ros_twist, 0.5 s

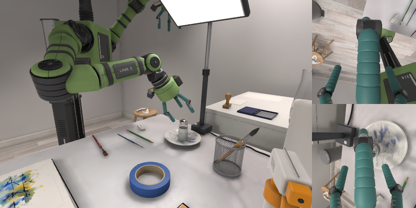R 504 -256 126, 54 23 -81, 1 -96 -27, 81. L 455 36 466, 0 0 -100, 0 -100 0, 102. Camera 430 -883 336, -4 96 -27, 100 5 0

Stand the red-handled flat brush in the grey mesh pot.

right_twist: {linear: {x: 0.000, y: 0.000, z: 0.090}, angular: {x: 0.00, y: 0.00, z: 0.00}}
right_gripper: {position: 0.081}
left_twist: {linear: {x: 0.000, y: 0.000, z: 0.090}, angular: {x: 0.00, y: 0.00, z: 0.00}}
left_gripper: {position: 0.102}
